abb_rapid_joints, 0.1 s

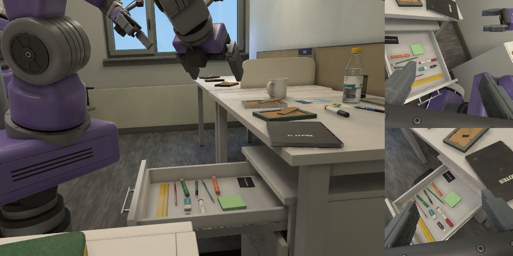R joints 57 -13 -1 145 71 41 47, 303 -347 432, 75 19 -63, 22 -98 -4, 94. L joints -5 21 -7 94 37 76 100, 441 65 540, -10 -80 -59, -89 -19 41, 94. Torso joints 104. Camera -202 -703 466, 74 63 -25, 64 -77 -4
T_ROB_R: MoveAbsJ [57.3,-13.4,-1.5,145.1,70.6,40.9,46.9], vmax, fine, tool0;
T_ROB_R: g_MoveTo 94.0;
T_ROB_L: MoveAbsJ [-4.8,21.4,-7.0,94.2,37.0,76.4,99.8], vmax, fine, tool0;
T_ROB_L: g_MoveTo 94.0;
Set_torso [104.4];

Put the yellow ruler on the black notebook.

T_ROB_R: MoveAbsJ [53.7,-7.7,5.0,144.4,68.6,30.9,51.6], vmax, fine, tool0;
T_ROB_R: g_MoveTo 54.0;
